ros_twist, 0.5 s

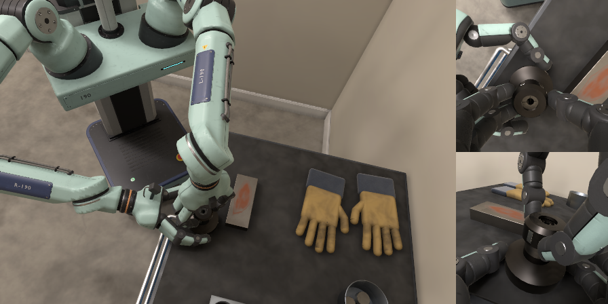R 724 -55 22, 55 78 -30, 83 -53 15, 82, tips 0 -44 176, 15 68 178, -15 53 179. L 731 -54 72, 1 0 -100, 9 100 0, 41, tips 0 31 176, 15 -32 178, -15 -32 177. Camera 978 -207 816, -41 34 -85, 53 85 8

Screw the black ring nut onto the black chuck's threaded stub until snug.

right_twist: {linear: {x: 0.000, y: 0.000, z: 0.000}, angular: {x: 0.00, y: 0.00, z: 0.00}}
right_gripper: {position: 0.067}
right_thumb: {thumb_x: 0.000, thumb_y: 0.000, thumb_z: 0.000}
right_index: {index_x: 0.000, index_y: 0.000, index_z: 0.000}
right_middle: {middle_x: 0.000, middle_y: 0.000, middle_z: 0.000}
left_twist: {linear: {x: 0.004, y: -0.001, z: 0.000}, angular: {x: 0.00, y: 0.01, z: -1.56}}
left_gripper: {position: 0.026}
left_thumb: {thumb_x: 0.000, thumb_y: 0.000, thumb_z: 0.000}
left_index: {index_x: 0.000, index_y: 0.000, index_z: 0.000}
left_middle: {middle_x: 0.000, middle_y: 0.000, middle_z: 0.000}
